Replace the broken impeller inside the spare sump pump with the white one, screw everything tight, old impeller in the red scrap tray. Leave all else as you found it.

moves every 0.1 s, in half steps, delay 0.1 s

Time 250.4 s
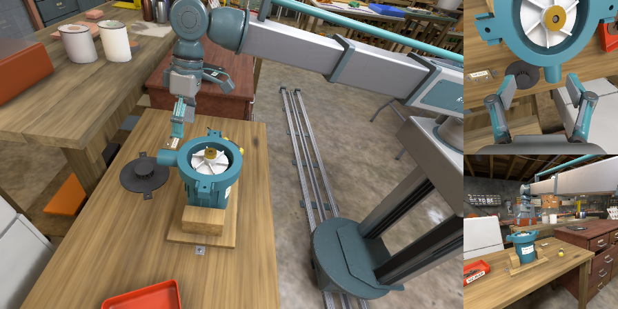C544 R477587362493598481478480405076e506534372

R442552534470584491500
R445556534469584489500
R447562530469584489500
R450564530470584488500
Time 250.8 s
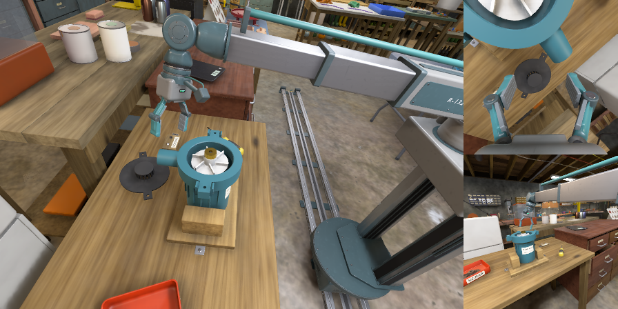C544 R466597369485593468430467437076e499546387

R453568529470584488500
R454572528468584487500
R456574529466582486500
R455574526464582482500
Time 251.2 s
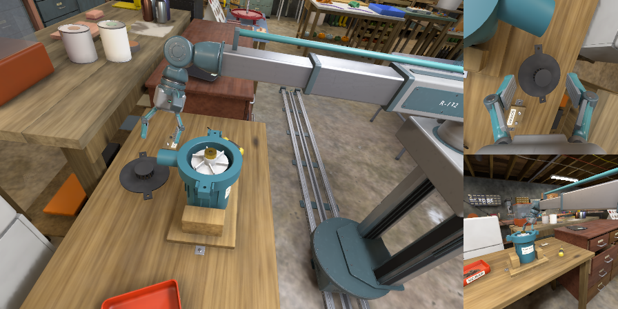C544 R458609374475588461407466484076e497559395

R457574527462580481500
R458574525461578480500
R461572525459576479500
R462568523461572480500
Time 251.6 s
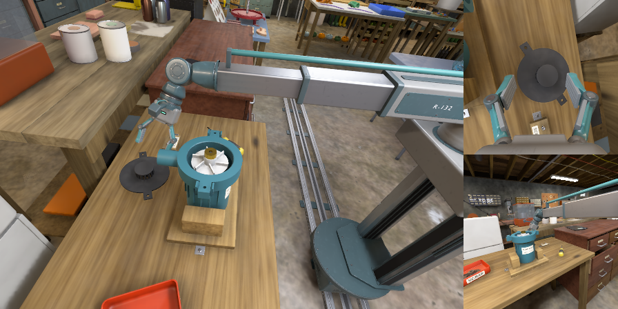C544 R451620378466583456407477529076e496570400

R464562522462566481500
R472548518469554485500
R480534513479538489500
R488518507487522494500
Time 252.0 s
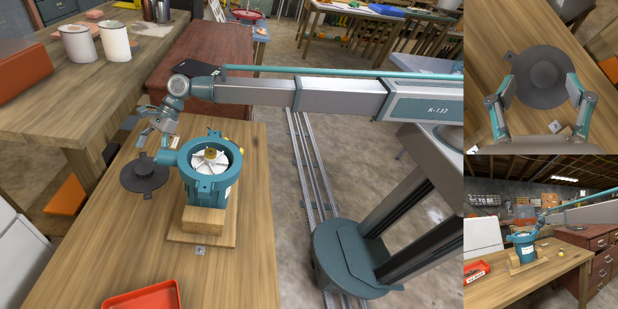C544 R445631382457577453425498566076e494584405

hold
hold
hold
R498518496
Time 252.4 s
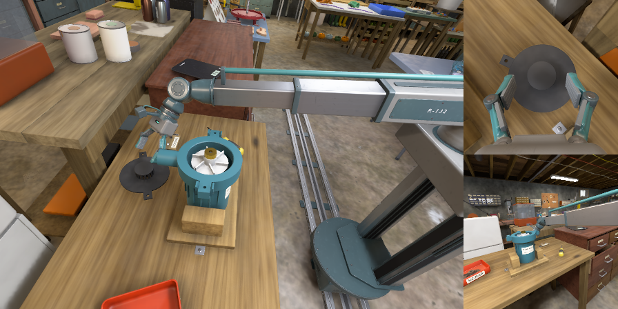C544 R444632382456576453428501569076e494585406

R493536493
R487558487
R484568485503500499500
R484564485
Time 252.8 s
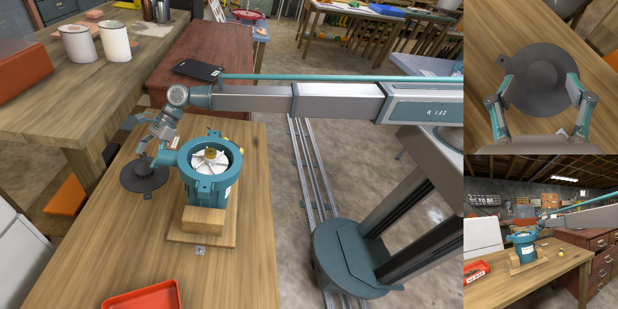C544 R443640380456576453427500569076e492592404

R489552488
R493530493500500500500
hold
hold
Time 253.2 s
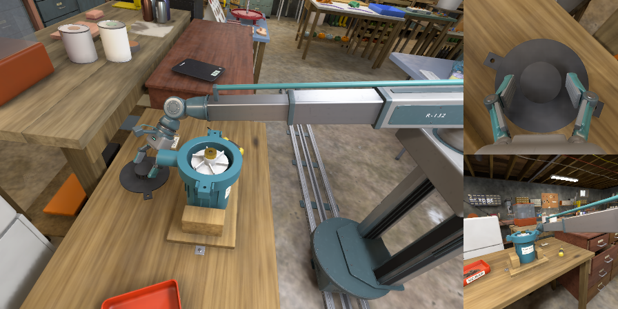C544 R441646379456577453427500569076e491598403

hold
R500500500500500500460
R500500500500500500460
R500500500500500500460
hold
R500500500500500500460
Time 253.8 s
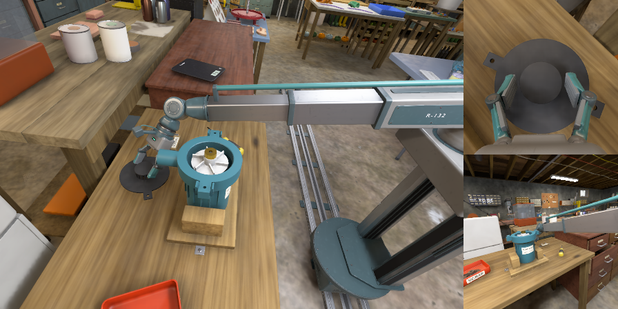C544 R441646379456577453427500569069e491598403

R500500500500500500460
R500500500500500500490
R500500500500500500490
R500500500500500500490
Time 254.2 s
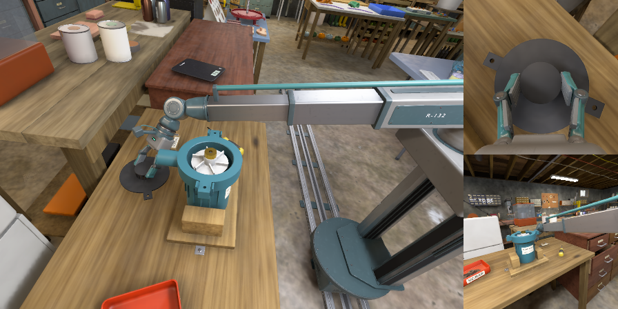C544 R441646379456577453427500569060e491598403

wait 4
R500482500
R500460500
R500426500
R502398501
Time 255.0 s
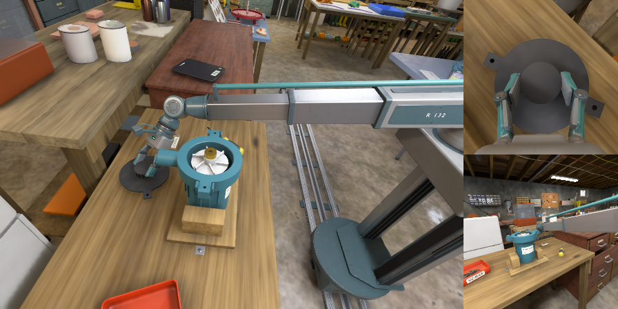C544 R441643379456577453427500569059e491593403

R502374501500504500500
R503362499500510500500
R503356499500514500500
R504356498500514500500
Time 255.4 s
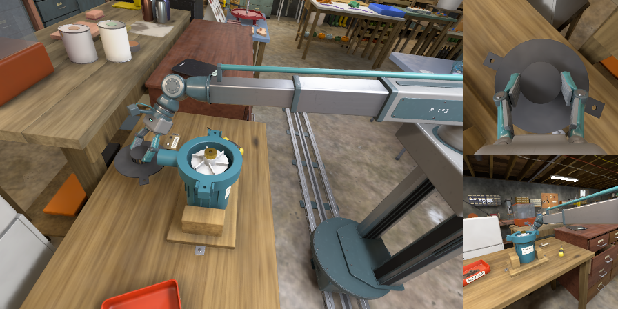C544 R441625379455577454429500570059e492579402

R508356495500516500500
R517358492499516502500
R539368480499518502500
R563382469499520502500
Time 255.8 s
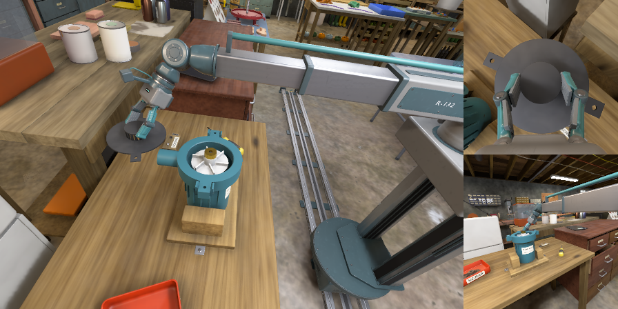C544 R443598378451577459437500577059e497552398

R587408456500520500500
R606432446500520500500
R619458441500518500500
R624476437500516500500
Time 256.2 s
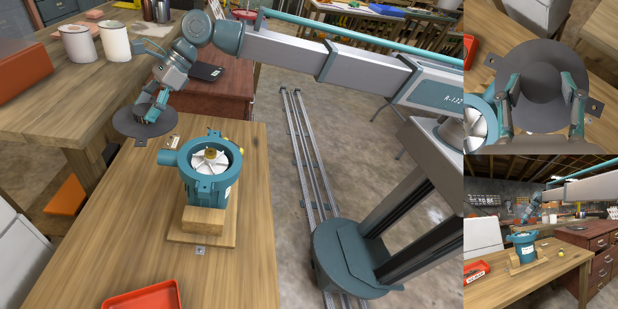C544 R458582370446577466446500584059e516541387

R628490437500516500500
R628496437500516500500
R628500437500516500500
R623502438500514500500
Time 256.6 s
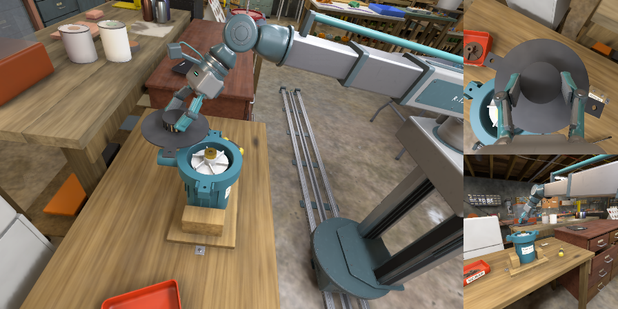C544 R479580360443577471455500589059e540540375

R598516451500512500500
R568532468
R535544482498504499500
R514544493
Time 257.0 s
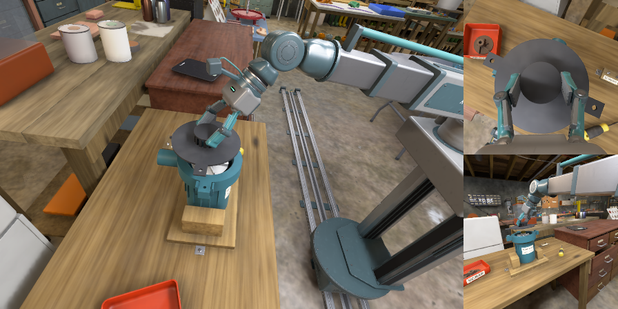C544 R495582352441577475461499592059e553542369

R504532498
hold
R500504500
hold
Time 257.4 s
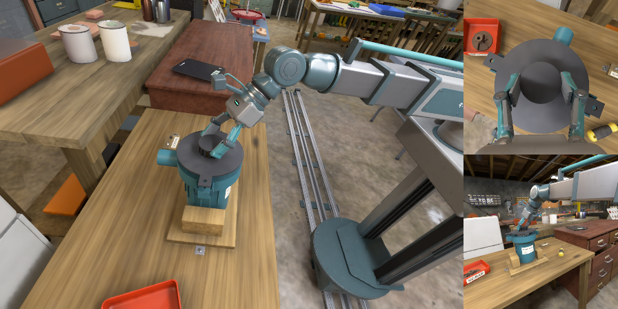C544 R496589351441577475461500592059e555547368

hold
R500506500
R500512500
R500516500
R500516500
R500516500
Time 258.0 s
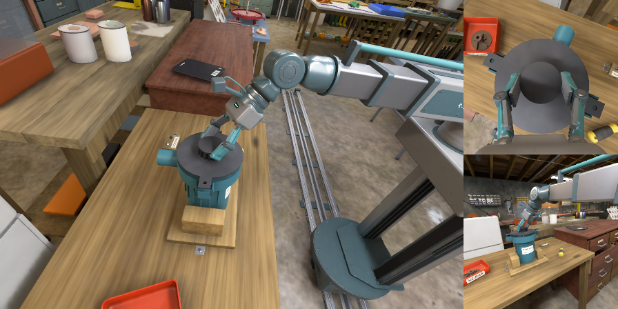C544 R496590351441577475461500592059e555549368

R500514500
hold
hold
R503500499501500498500
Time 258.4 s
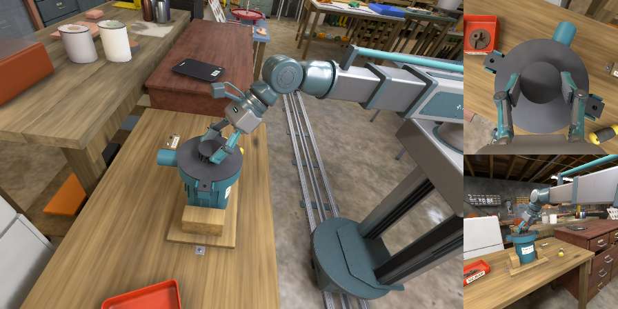C544 R496593351441577475461500592059e555551368

hold
hold
R500502500
R500502500500500500517
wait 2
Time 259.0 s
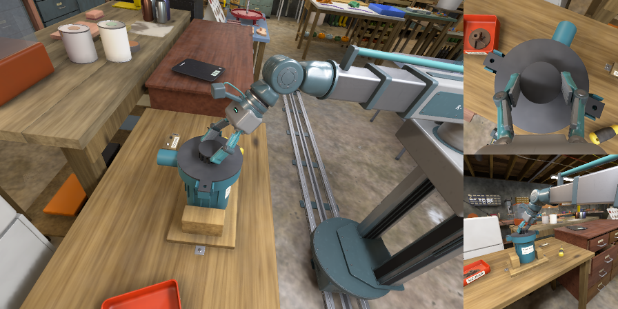C544 R496593351441577475461500592062e555551368

hold
hold
hold
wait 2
R502482501
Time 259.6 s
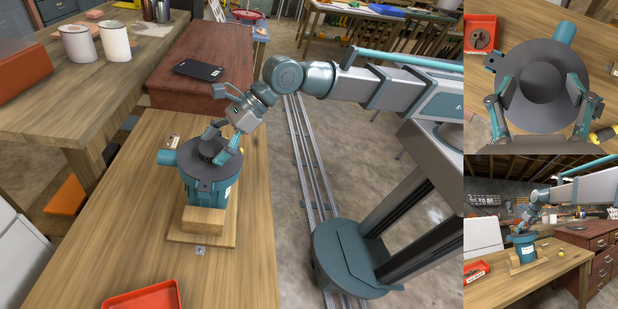C544 R496593351441577475461500592077e555551368

R505462503
R506432513504498498500
R499418528508494498500
R474436559518486495500
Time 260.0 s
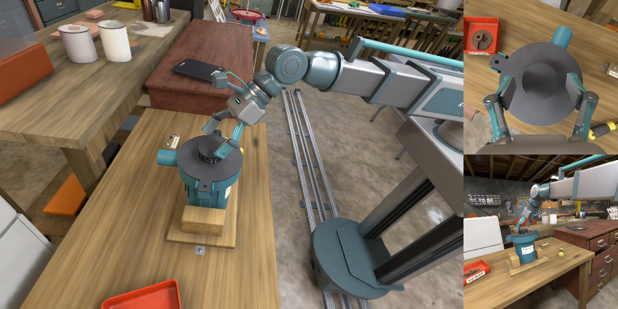C544 R497584353442578476460499592077e555543369

R450470589527478491500
R431502612533472486500
R425520618534468484500
R426532616532466483500
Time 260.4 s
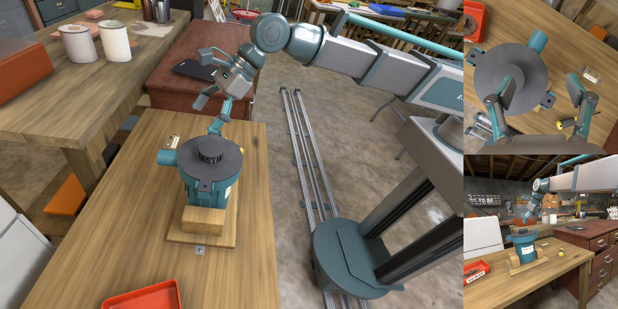C544 R489580367449584481449488585077e545537377

R429544614529466481500
R432558611527464480500
R434570607527464480500
R438578600527464480500
